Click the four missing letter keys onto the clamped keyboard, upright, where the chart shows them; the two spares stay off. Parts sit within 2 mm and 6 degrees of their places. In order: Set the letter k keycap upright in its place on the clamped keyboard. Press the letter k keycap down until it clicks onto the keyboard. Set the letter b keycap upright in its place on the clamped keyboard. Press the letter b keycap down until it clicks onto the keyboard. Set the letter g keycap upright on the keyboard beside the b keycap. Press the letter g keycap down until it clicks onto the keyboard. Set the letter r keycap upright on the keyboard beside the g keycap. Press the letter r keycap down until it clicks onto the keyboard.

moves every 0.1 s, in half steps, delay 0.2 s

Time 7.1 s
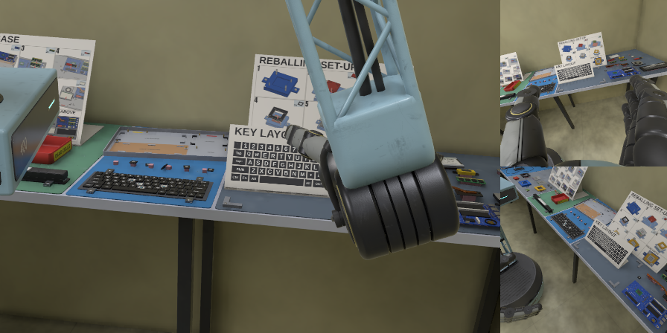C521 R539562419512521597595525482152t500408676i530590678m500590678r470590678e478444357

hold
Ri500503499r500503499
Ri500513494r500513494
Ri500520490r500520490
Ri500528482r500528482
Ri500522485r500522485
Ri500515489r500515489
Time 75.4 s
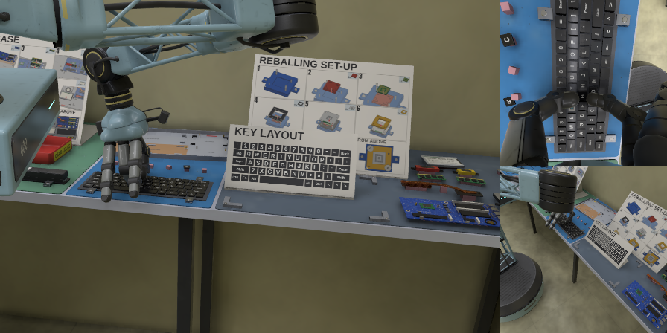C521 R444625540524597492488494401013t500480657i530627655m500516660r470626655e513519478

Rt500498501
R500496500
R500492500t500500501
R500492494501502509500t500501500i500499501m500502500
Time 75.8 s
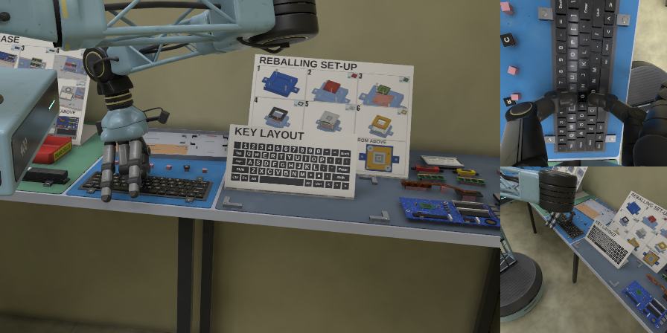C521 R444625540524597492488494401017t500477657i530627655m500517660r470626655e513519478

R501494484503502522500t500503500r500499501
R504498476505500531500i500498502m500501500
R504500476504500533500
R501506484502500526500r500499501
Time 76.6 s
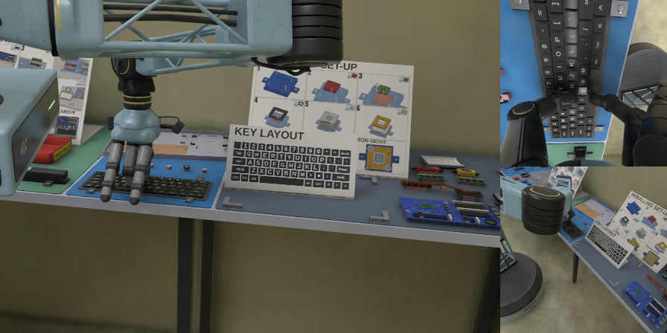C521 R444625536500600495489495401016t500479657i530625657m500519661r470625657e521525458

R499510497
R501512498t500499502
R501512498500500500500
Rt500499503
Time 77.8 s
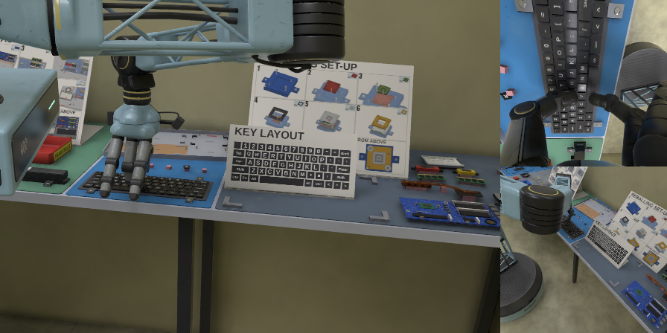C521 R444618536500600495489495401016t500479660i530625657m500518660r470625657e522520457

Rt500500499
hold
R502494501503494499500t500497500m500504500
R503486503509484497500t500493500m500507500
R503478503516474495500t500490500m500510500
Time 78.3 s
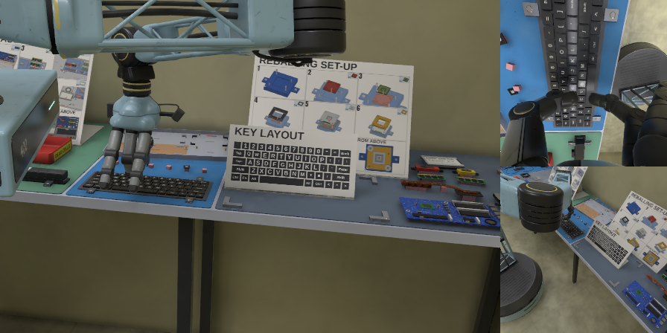C521 R444617535499600495489495401016t500479658i530625657m500518660r470625657e522520457

R503474503520468492500t500488500m500511499
R505468504523460487500t500488502m500512502e507474471
R505464504526456483500t500488507m500512507
R505462504527454481500t500489511m500510511
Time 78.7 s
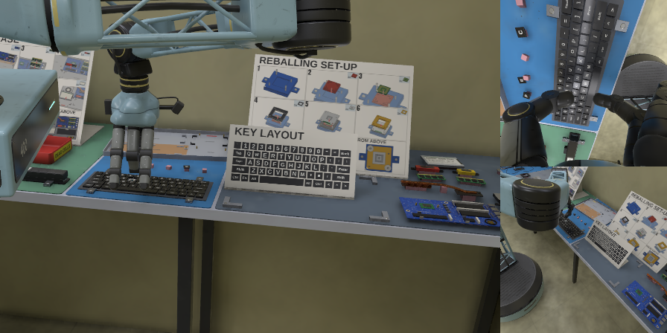C521 R445612537504600508510507401037t500469658i530625657m500529660r470625657e523515452

R506462506526452479500t500489515m500511515
R505468510523452476500e500464479
R506472513521452475500t500495507e497466484
R508476520517452474500t500497503m500501502e494464492
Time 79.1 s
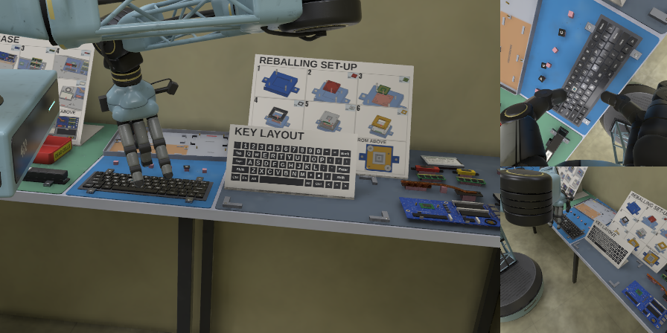C521 R447604539512595529545521413066t500455671i530625657m500544674r470625657e524506446

R510480522514452471500t500499501e491462501
R508488528510452470500t500501499e491462510
R508494532505452470500e486460518
R511500537502452469500t500501499e483458526
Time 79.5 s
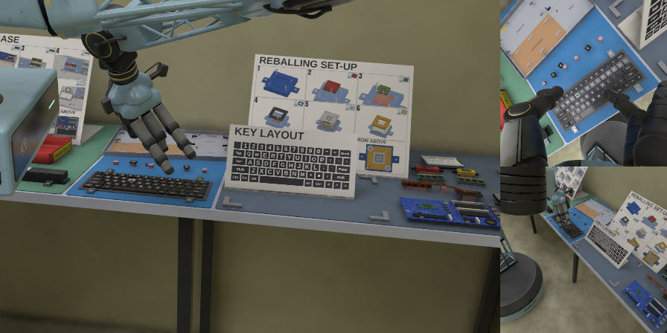C521 R449600543517588545577516438074t500450677i530625657m500547678r470625657e522498446

R510506541497452470500e481458534
R509512545495452471500
R512514548493452470500
R514518549491454470500
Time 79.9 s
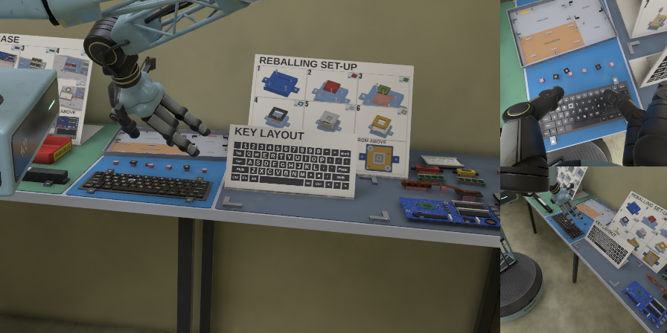C521 R451600552519584552595497470072t500452676i530625657m500547678r470625657e518489453

R514518547492454472500e471466543
R515518543494458475500e478476535
R518520535495462477500e482482530
R520522530495470482500e486490523
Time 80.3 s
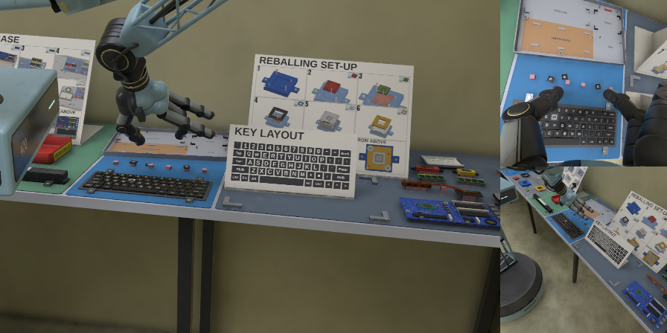C521 R454604562518583553597475506072t500452676i530625657m500547678r470625657e512481463

R522524522497476489500
R520518515500484494500
hold
hold
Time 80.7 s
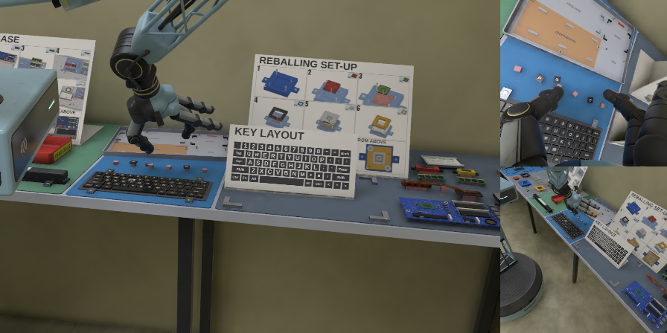C521 R458609568517582555589464527072t500452676i530625657m500547678r470625657e510480466

hold
hold
R499500502
R498502506
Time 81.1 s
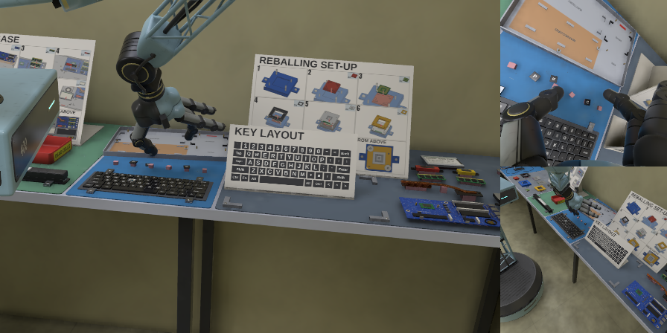C521 R459610569516582555589464528072t500452676i530625657m500547678r470625657e510480466

R495504509
R494506511
R495504509
R495504509
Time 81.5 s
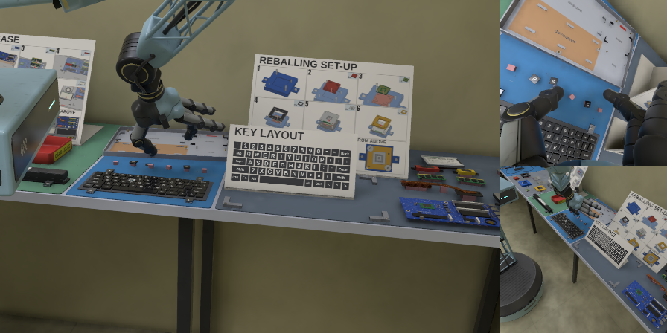C521 R458610571516582555589464528072t500452676i530625657m500547678r470625657e510481468

R497504510
R497506510
R497504510
R495504509
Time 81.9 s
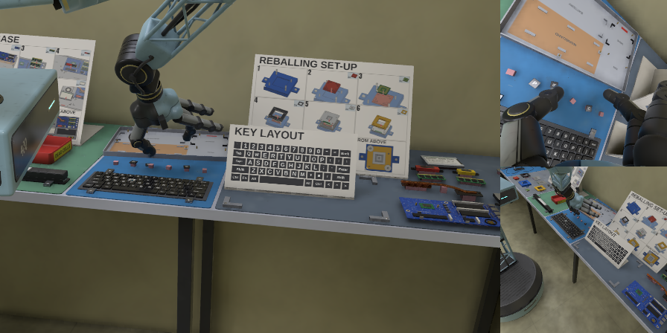C521 R457612573516582555589464528072t500452676i530625657m500547678r470625657e509482470

R495506509498500499500
R496506507
R498504508
R498504508
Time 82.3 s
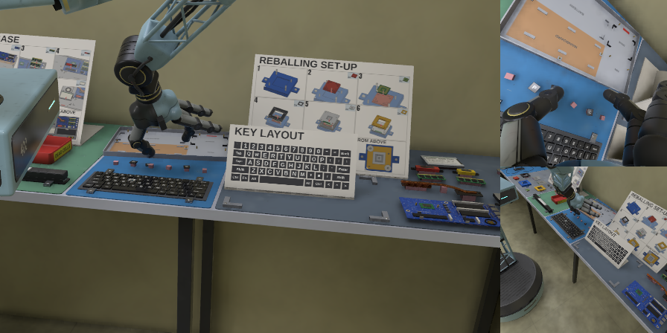C521 R456613575516582554589464528072t500452676i530625657m500547678r470625657e508483473

R498506508
R496506505
R497506503
R497506501
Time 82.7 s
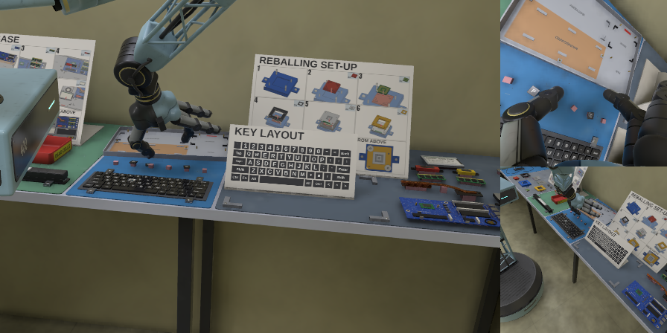C521 R456614576516582554589464528072t500452676i530625657m500547678r470625657e508484474

R500506500
R500506500
R500506500
R500506500
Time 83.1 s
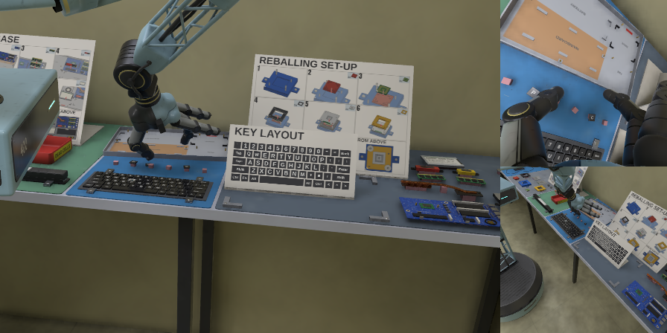C521 R455616576516582554589464528072t500452676i530625657m500547678r470625657e508485475

R501504498
R501504498
R500504500
R500504500
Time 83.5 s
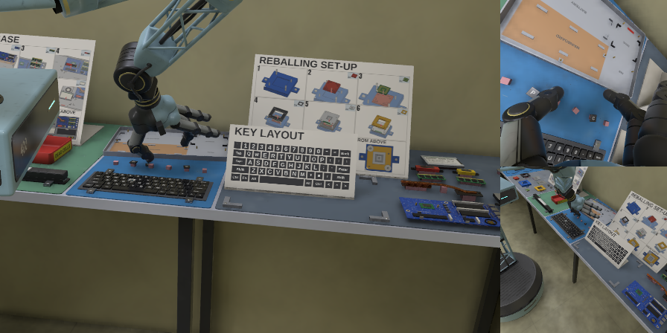C521 R455617576516582554589464528072t500452676i530625657m500547678r470625657e508486475

R500500500
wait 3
Rt500499501
hold
Rt500498501
R504500501
R508502502t500498500
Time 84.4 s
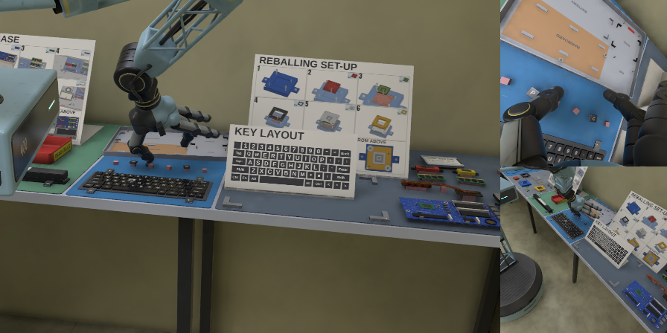C521 R455617576516582554589464528072t500452676i530625657m500547678r470625657e508487475

R516504503
R526504504
R532502506
R531502508
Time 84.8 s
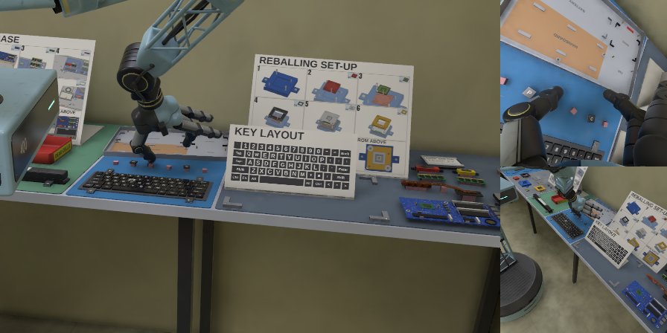C521 R458617577516582554589464528073t500451676i530625657m500547678r470625657e509486474

R529504507
R532504506
R534504507
R534502507
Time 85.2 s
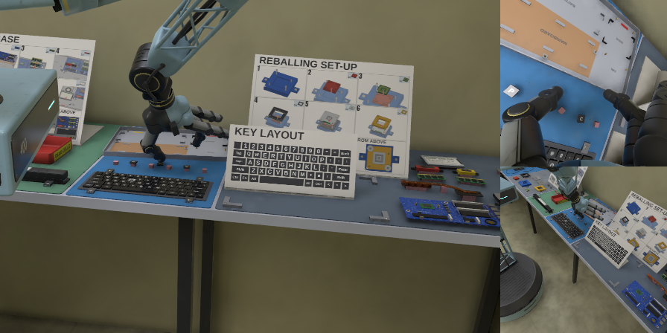C521 R464617578516583554589464529073t500450676i530625657m500547678r470625657e509484472

R527502507
R522504505t500501500
R512504502
hold
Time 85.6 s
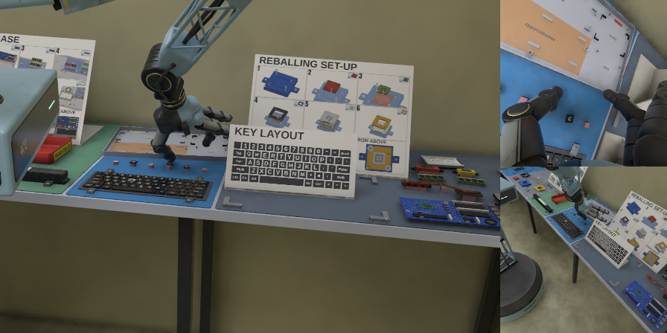C521 R470617580516583554589464528073t500450676i530625657m500547678r470625657e509483471

hold
hold
hold
R498492499497502501500t500501497m500498497
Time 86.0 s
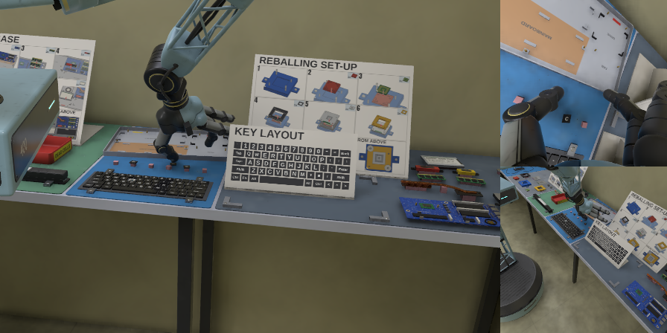C521 R471617580516582554589464528072t500452676i530625657m500547678r470625657e509483471

R497484501495506503500t500505492m500494492
R496486501490510505500t500508487m500491487
R492498499484514511500t500510484m500490485
R491502501479516514500t500510489m500491490
R489504501476518515500t500508493m500491495
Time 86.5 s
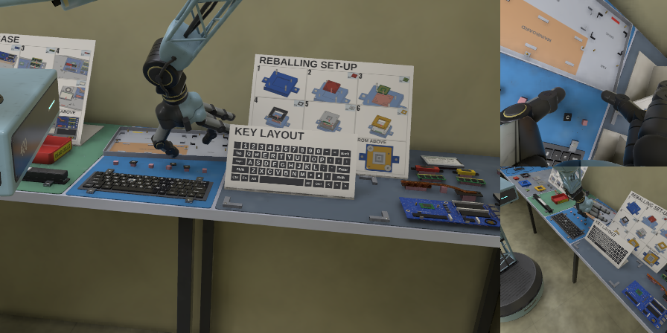C521 R470615579516586549592469525057t500458667i530625657m500538668r470625657e505477474

R489506501474520515500m500490498e469484538
R487508500474522515500t500503499m500494499
R485508499475524513500t500502501m500495500
R484508499475524513500t500505502m500495500
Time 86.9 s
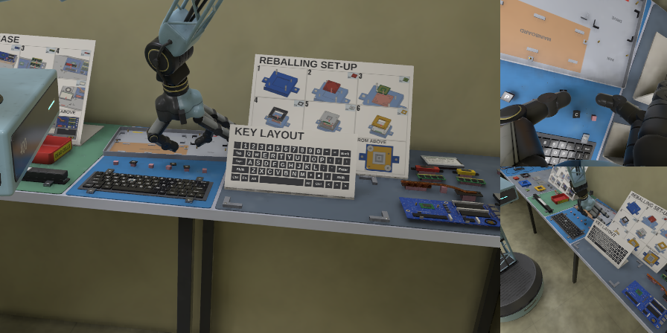C521 R468617579511594531597483516035t500469656i530625657m500527660r470625657e499473482

R482508496475524511500t500506501m500496500
R482510496476522509500
R482506498481520506500t500504500
R482506498484520505500t500499500m500499500
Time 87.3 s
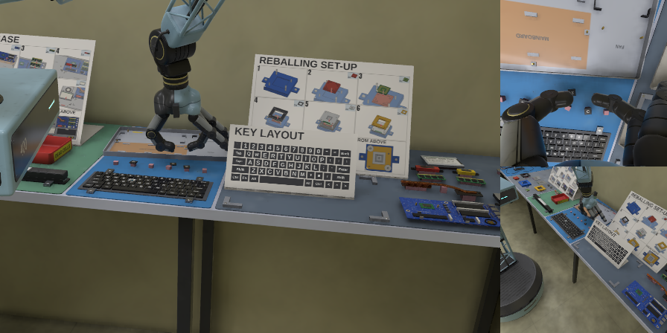C521 R464619578506599513600494500026t500473658i530625657m500522660r470625657e497478488

R486504498486516504500t500501499i500498501m500495498r500498501
R490504497491512503500t500500499i500499500m500499500r500499500
R494502498496506501500t500501500i500500499m500499500
Rt500502501m500502501r500502499
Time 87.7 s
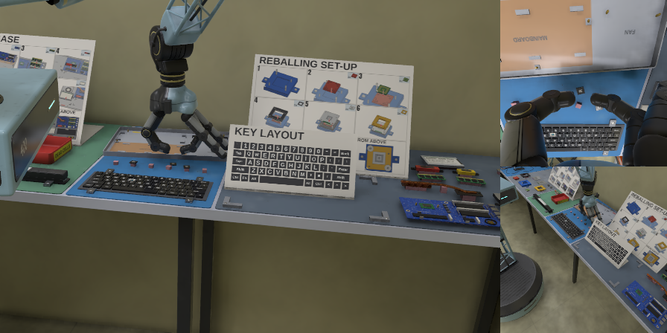C521 R461620578504600501599497487022t500474657i530623658m500520659r470623658e495481492

Ri500502499
Ri500501500
hold
R500502500m500501500
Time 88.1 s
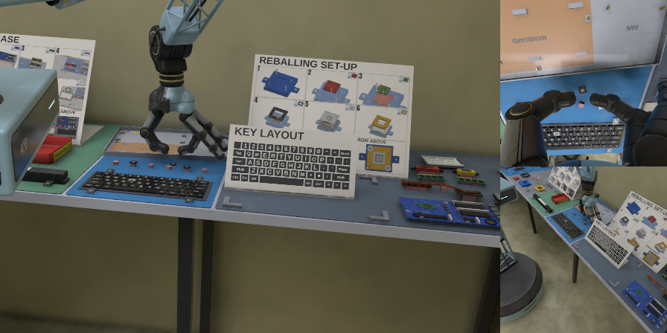C521 R460620577504600500599496485022t500476658i530626656m500521660r470625656e495481492

R503508499499498502500
R503510499
R501510498500498500500
R500508500500498500500
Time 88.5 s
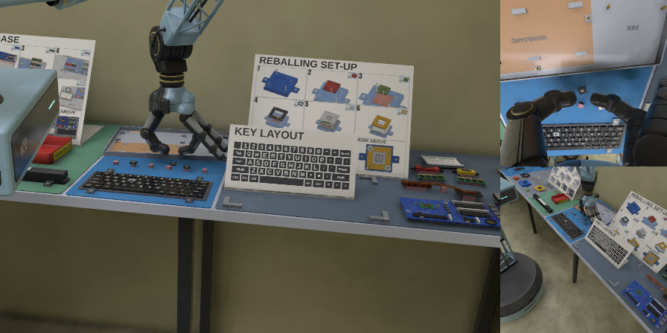C521 R460621577503600499599497486022t500476658i530625657m500521660r470625657e496483492

R501510498
R503510499500498500500
R501510498
R500510500502498501500
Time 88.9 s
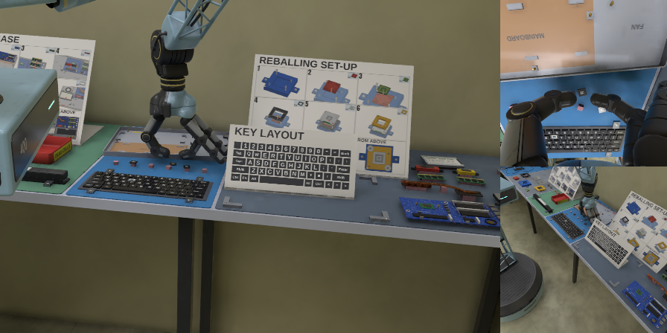C521 R461624577503600499599497487022t500476658i530625657m500521660r470625657e496484493

R501510498
R501508498
R500508500
R500508500
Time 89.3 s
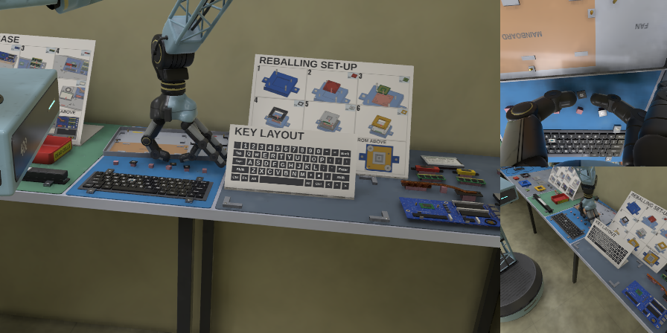C521 R461626577502600500599498489022t500476658i530625657m500521660r470625657e496485493

R501506498
R500504500
R500504500
R500500500
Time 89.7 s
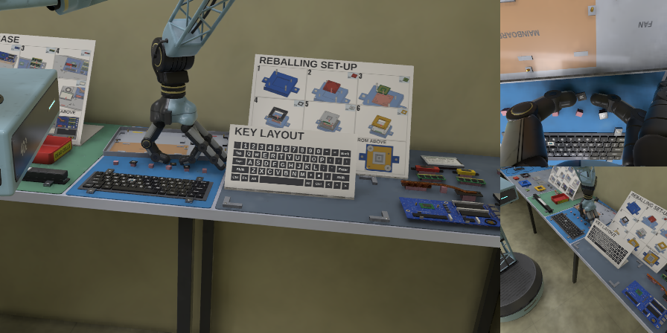C521 R461627577502600500599498489022t500476658i530625657m500522660r470625657e496486493

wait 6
Rt500499500
R500502500
hold
hold
Rt500501500m500498500
Rt500504500m500495500
hold
Rt500504500m500495500
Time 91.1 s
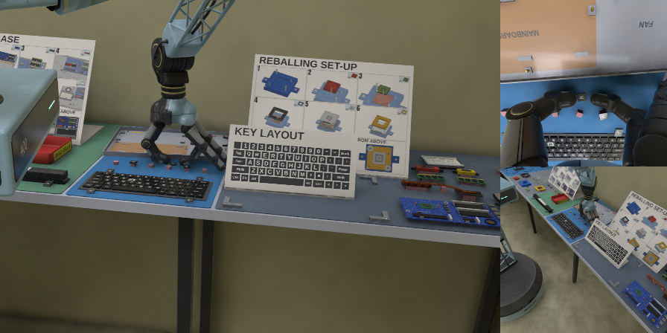C521 R461627577502600500599498489021t500477657i530625657m500521660r470625657e496486493

R501500498t500503501m500495500
Rt500503501
Rt500503500
Rt500499500
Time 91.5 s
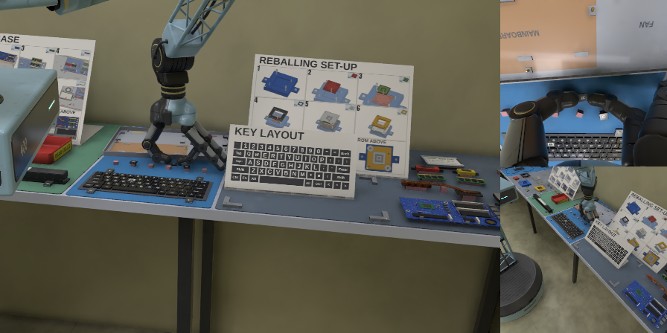C521 R460627577502600500599498489011t500481658i530625657m500515660r470625657e496486493

Rt500501499i500499501m500497498r500498502
Ri500494505m500495497r500494505
Rt500502499i500492507r500492506
Rt500503499i500492507m500495498r500492506
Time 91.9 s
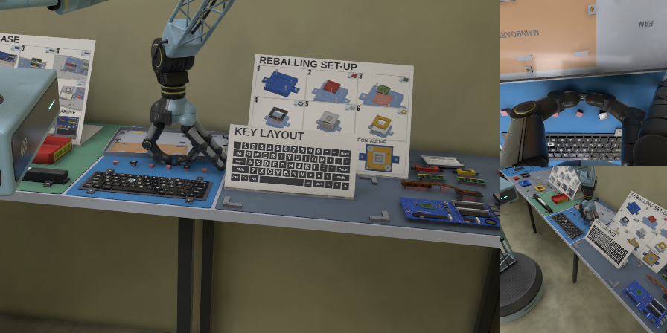C521 R461627577502600500599498489009t500481657i530623658m500513660r470623659e496486493

Ri500492506r500492506
Ri500494505r500492505
Ri500495504r500492505
R498496499i500494504r500492505
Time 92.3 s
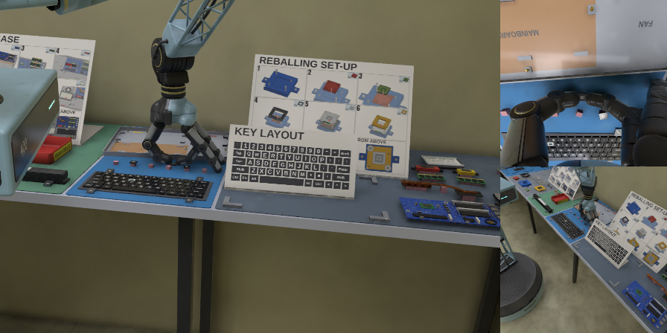C521 R461627577503600500599497488009t500481658i530615665m500513660r470615665e496486493

R498492499499500502500i500496503r500492505
R500486500
R500482500r500493504
R500478500r500494504
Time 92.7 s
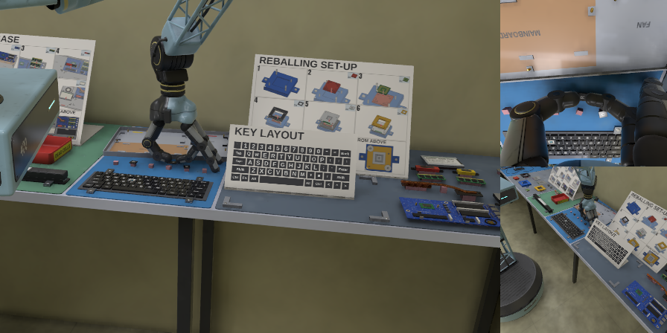C521 R461625577503600500599497489009t500481658i530609670m500513660r470607670e496485493

R500478500
R500486500
hold
hold
